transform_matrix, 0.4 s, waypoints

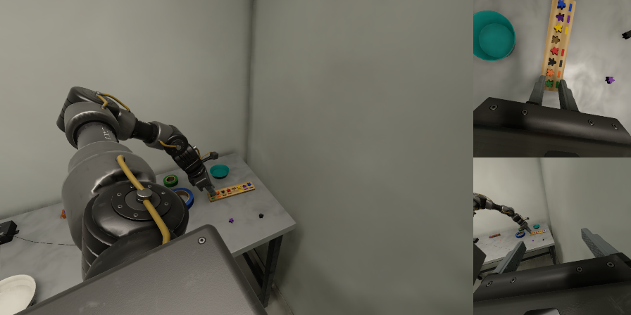R 421 -74 446, 28 94 -20, 96 -27 9, 110. L 328 660 43, 39 -8 -92, -21 -98 0, 26. Camera 94 75 676, 41 69 -60, 86 -51 0
right matrix: -0.025 0.959 0.283 0.421 0.219 -0.271 0.937 -0.074 0.975 0.085 -0.203 0.446; gripper: 0.110
left matrix: 0.897 -0.208 0.389 0.328 -0.193 -0.978 -0.080 0.660 0.397 -0.004 -0.918 0.043; gripper: 0.026

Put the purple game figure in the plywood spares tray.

left matrix: 0.732 -0.604 0.317 0.333 -0.554 -0.797 -0.239 0.566 0.397 -0.001 -0.918 0.056
